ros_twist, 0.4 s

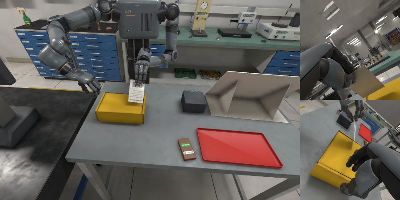R 584 -267 142, 0 10 -99, 27 96 10, 39, tips 17 19 123, 26 75 125, 6 75 124, -15 75 121. L 572 -32 187, 75 -15 -64, -64 3 -77, 0, tips 16 -39 123, 24 -51 124, 6 -52 125, -13 -48 121. Base. Camera 1166 -48 584, -74 10 -66, 11 99 3

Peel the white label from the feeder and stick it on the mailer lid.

right_twist: {linear: {x: 0.000, y: 0.000, z: 0.000}, angular: {x: 0.00, y: 0.00, z: 0.00}}
right_gripper: {position: 0.040}
right_thumb: {thumb_x: 0.000, thumb_y: 0.000, thumb_z: 0.000}
right_index: {index_x: 0.000, index_y: 0.000, index_z: 0.000}
right_middle: {middle_x: 0.000, middle_y: 0.000, middle_z: 0.000}
right_ring: {ring_x: 0.000, ring_y: 0.000, ring_z: 0.000}
left_twist: {linear: {x: 0.028, y: -0.210, z: 0.001}, angular: {x: -0.04, y: -0.02, z: 0.03}}
left_gripper: {position: 0.000}
left_thumb: {thumb_x: 0.000, thumb_y: 0.000, thumb_z: 0.000}
left_index: {index_x: 0.000, index_y: 0.000, index_z: 0.000}
left_middle: {middle_x: 0.000, middle_y: 0.000, middle_z: 0.000}
left_ring: {ring_x: 0.000, ring_y: 0.000, ring_z: 0.000}
cmd_vel: {linear: {x: 0.000, y: 0.000}, angular: {z: 0.000}}
